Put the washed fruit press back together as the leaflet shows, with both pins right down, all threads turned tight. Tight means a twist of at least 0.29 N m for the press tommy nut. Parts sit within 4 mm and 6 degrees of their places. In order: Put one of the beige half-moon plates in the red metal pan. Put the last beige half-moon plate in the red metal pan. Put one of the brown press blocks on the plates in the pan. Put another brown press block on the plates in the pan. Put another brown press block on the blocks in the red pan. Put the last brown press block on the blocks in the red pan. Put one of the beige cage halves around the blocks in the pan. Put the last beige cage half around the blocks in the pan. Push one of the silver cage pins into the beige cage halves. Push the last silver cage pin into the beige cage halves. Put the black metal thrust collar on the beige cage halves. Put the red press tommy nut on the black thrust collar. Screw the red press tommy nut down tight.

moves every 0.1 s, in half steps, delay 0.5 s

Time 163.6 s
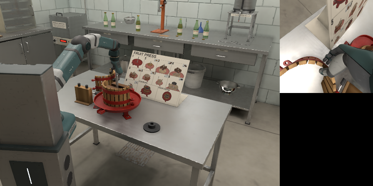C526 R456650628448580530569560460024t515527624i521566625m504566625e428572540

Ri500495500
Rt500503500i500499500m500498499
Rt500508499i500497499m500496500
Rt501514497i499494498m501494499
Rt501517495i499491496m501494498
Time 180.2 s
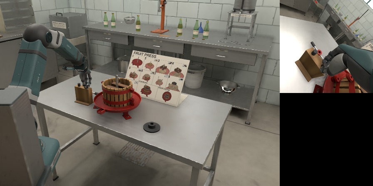C526 R421643575500600500518500598013t515532624i521559626m504561625e406546471

Rm500497499
R500492500i500494498
R500480500m500496499
R500466500i499494498m500495498
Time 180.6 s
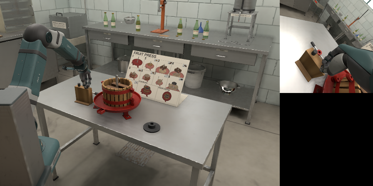C526 R421643575500600500517500598012t515532625i521557625m504560625e406546471

R501454498m500494498
R501448498t500509497
R500444500
R500446500500500500500t500510497
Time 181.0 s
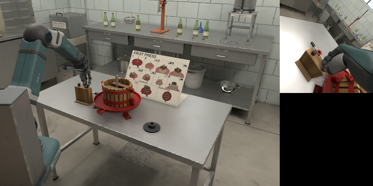C526 R421642575500600500517500598007t515536624i522555625m504561625e406546471

R500446500m501494498
R500446500
R500444500
R500440500
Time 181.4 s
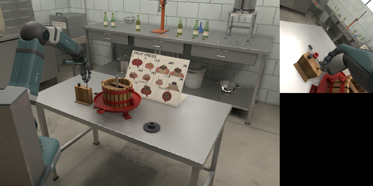C526 R421632575500600500518500598006t515535624i521554625m503560625e406543467

R503434499
R508422497500502500500
R518408493500504500500
R536406487500506500500
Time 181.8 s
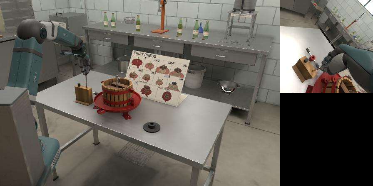C526 R421620575500600500518500598006t515535624i521554625m504560625e405541463

R556416481500510500500
R574434475500514500500
R590454469500518500500
R600472465500520500500
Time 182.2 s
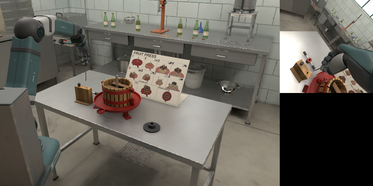C526 R422604574500600500519500598006t515535624i521554625m504560626e405539460

R605486464500520500500
R605494464500520500500t500511496i500494498m501493496
R605498463500520500500t500512496
R608498462500520500500
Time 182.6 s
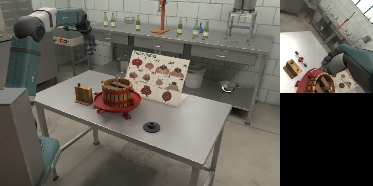C526 R435587569500600500527500596006t515535624i521554625m504560626e407537456

R607500463498520499500i499495498
R605506463498518499500
R605512463501518498500
R598526464501518498500
